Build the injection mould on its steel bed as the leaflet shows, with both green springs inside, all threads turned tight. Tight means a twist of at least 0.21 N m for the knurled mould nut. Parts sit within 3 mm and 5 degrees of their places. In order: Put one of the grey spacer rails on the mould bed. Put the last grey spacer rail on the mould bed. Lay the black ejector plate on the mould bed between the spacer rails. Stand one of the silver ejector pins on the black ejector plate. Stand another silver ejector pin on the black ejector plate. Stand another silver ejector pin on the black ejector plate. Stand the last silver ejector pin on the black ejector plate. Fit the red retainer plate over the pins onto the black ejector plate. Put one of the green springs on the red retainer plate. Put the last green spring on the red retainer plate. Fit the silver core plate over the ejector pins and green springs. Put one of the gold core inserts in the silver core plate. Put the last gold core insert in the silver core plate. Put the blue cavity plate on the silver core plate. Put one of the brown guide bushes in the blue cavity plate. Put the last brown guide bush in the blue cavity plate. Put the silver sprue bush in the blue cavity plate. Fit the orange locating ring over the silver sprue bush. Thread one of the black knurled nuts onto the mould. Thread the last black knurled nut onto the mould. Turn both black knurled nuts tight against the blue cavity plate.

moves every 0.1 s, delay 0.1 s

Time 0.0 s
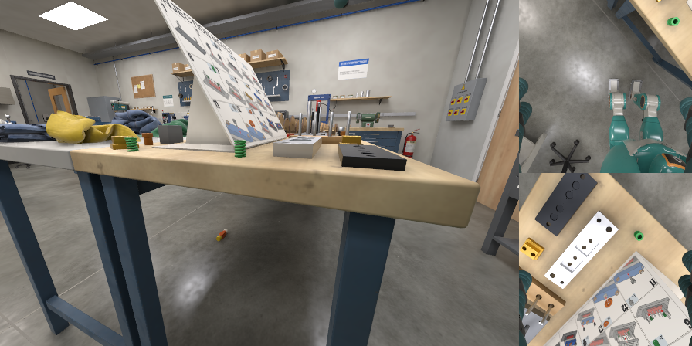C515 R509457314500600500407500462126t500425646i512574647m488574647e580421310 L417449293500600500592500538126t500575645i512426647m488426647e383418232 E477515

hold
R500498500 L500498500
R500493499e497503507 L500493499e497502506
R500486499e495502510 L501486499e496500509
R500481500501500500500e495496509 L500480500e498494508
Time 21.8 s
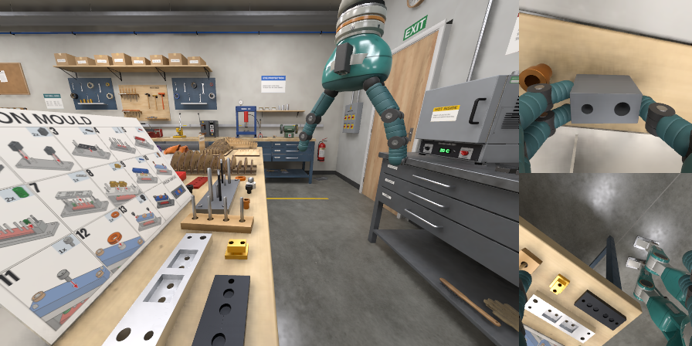C515 R532509318500600500567500426126t500425646i512574647m488574647e602445291 L380549309500600508488493599050t500534645i512466646m488466646e387467233 E477515

L501452500e501473495
L499447497e500473493
L498450491499500500500e498475489
L494454482499500500500e493475481
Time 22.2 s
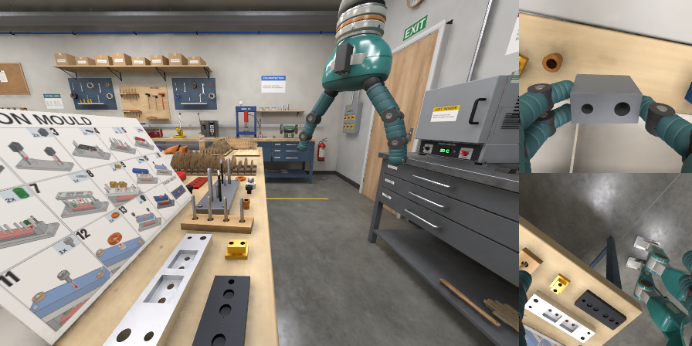C515 R532509318500600500567500426126t500425646i512574647m488574647e602445291 L379530308500600508488492599050t500534645i512467646m488467646e387456229 E477515

L491463469498500500500
L487474458497500500500
L485481453497500500500
L485489451496500499500
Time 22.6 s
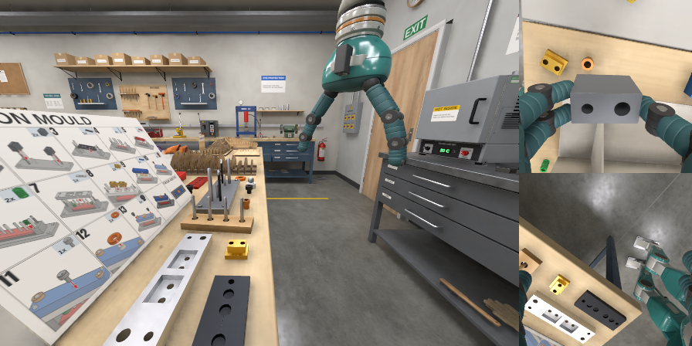C515 R532509318500600500567500426126t500425646i512574647m488574647e602445291 L375515294500600505488495599050t500534645i512467646m488467646e380448214 E477515

L485494452496500499500
L487497459
L490498469498500500500
L494498481
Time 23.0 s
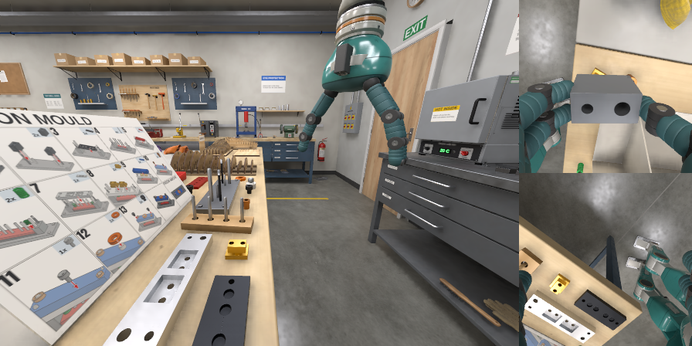C515 R532509318500600500567500426126t500425646i512574647m488574647e602445291 L369514275500600502488498599050t500534645i512467646m488467646e376447199 E477515

hold
L500499499
hold
hold
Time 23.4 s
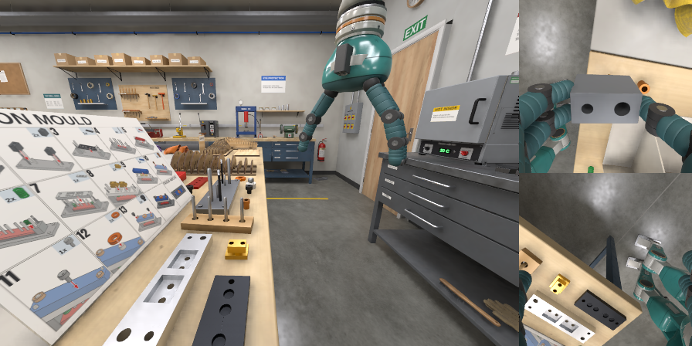C515 R532509318500600500567500426126t500425646i512574647m488574647e602445291 L367514271500600500488500599050t500534645i512467646m488467646e376447197 E477515

L501498500 B499499502
B498495507
B496489514
B494484521
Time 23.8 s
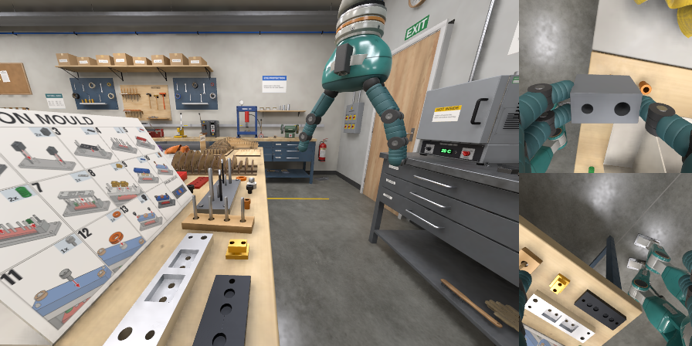C515 R532509318500600500567500426126t500425646i512574647m488574647e603445292 L368514271500600500488500599050t500534645i512467646m488467646e377447196 E477515

R503501500500500500500 B493478527
B491474533
R501500500 B490470539
B489467542
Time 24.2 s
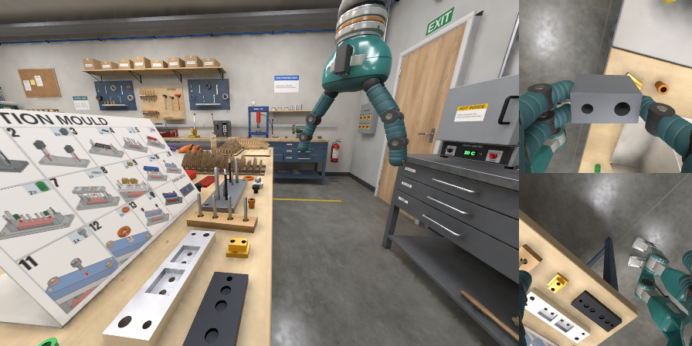C515 R532510318500600500567500426126t500425646i512574647m488574647e602445293 L368514271500600500488500599050t500534645i512467646m488467646e378447195 E477515

B488465545
B488464547
B488463548
B488464547
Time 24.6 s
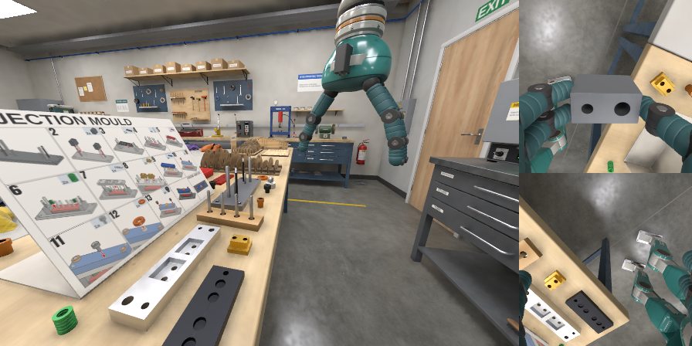C515 R532509318500600500567500426126t500425646i512574647m488574647e602445293 L367513271500600500488500599050t500534645i512467646m488467646e378447195 E477515

B488465545
B489468542
B490471538
B491475533
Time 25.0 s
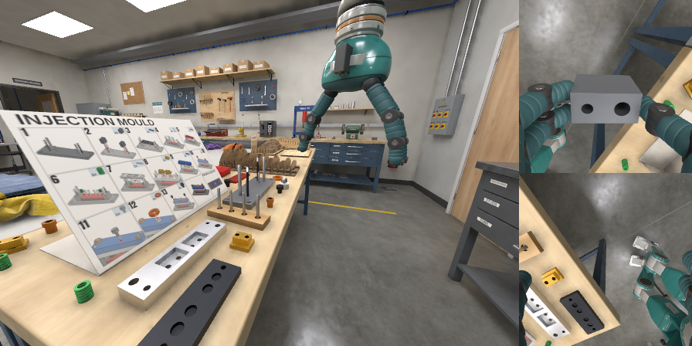C515 R532509318500600500567500426126t500425646i512574647m488574647e602445293 L368513271500600500488500599050t500534645i512467646m488467646e377447195 E477515

L499499501499500500500 B493479527
B495484520
B496490513
L499499500 B498496506
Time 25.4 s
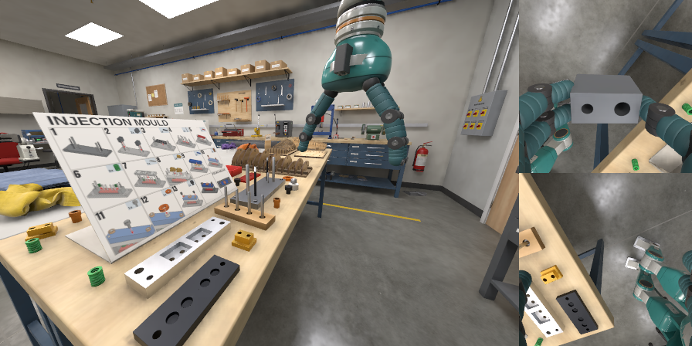C515 R532509318500600500567500426126t500425646i512574647m488574647e602445292 L367513271500600500488500599050t500534645i512467646m488467646e376447197 E477515

B500499502
B501498501
B501496503
B501494504
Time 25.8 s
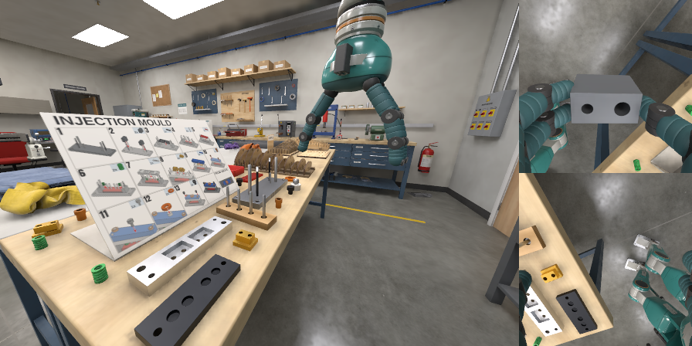C515 R532509318500600500567500426126t500425646i512574647m488574647e603445292 L367514271500600500488500599050t500534645i512467646m488467646e376447198 E477515

B501492506
B502490507
B503488509
B503486510
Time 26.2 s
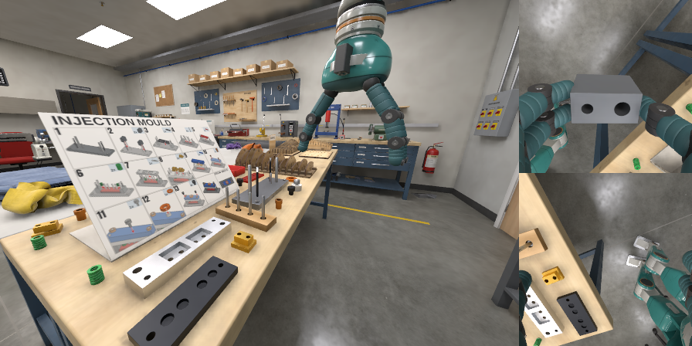C515 R532509318500600500567500426126t500425646i512574647m488574647e602445292 L367514271500600500488500599050t500534645i512467646m488467646e377447198 E477515

B503485511
B504483512
B504482513
B505480515
